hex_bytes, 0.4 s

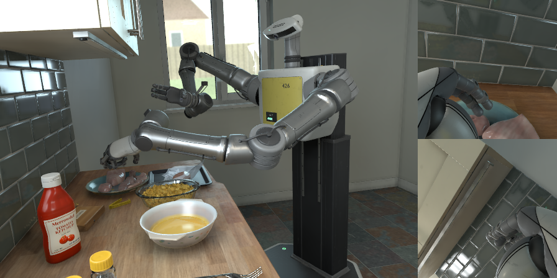R -156 53 1219, -11 -11 -99, -95 -28 14, 104, tips 9 -10 133, 25 112 135, 7 113 135, -11 113 131. L -318 275 1037, -19 72 67, 95 -2 30, 69, tips 12 -8 134, 26 -93 135, 7 -94 136, -11 -43 71. Camera 370, -1 20 98, 100 6 0

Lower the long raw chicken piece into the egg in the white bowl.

8008017FF8008008000008008008008008008008008008008008008007EF79D80083383A7F754E800800800800800800800800800800800800
